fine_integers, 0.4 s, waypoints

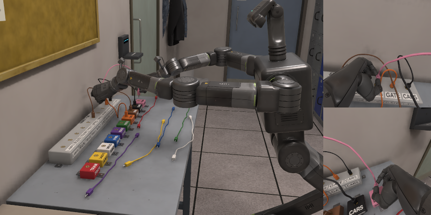R 667 -280 892, 45 50 -74, 76 -65 3, 2, tips 18 34 107, 18 56 109, 7 45 63, -10 43 56, -22 42 51. L 790 -78 916, 24 -63 -74, -94 -33 -3, 2, tips 18 -34 107, 19 -56 109, 7 -45 63, -10 -43 56, -22 -41 51. Base. Camera 296 1335 1376, 14 -94 -32, -99 -15 1
66694,-28000,89229,-24448,-11426,-9626,209,1802,3384,10683,1838,5650,10870,672,4535,6289,-1003,4330,5562,-2186,4183,5073,79012,-7762,91595,21195,-15233,8429,177,1753,-3387,10674,1867,-5644,10891,669,-4483,6266,-1038,-4280,5587,-2180,-4145,5101,0,0,0

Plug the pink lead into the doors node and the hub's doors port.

66765,-28020,88477,-24472,-11432,-9617,37,1902,5384,9384,2338,3550,9170,675,4457,6355,-1017,4358,5548,-2144,4183,5067,79245,-7871,90289,21233,-15264,8488,18,2053,-5587,9274,2344,-3454,9192,671,-4488,6262,-1067,-4311,5539,-2141,-4141,5106,-31,-53,0
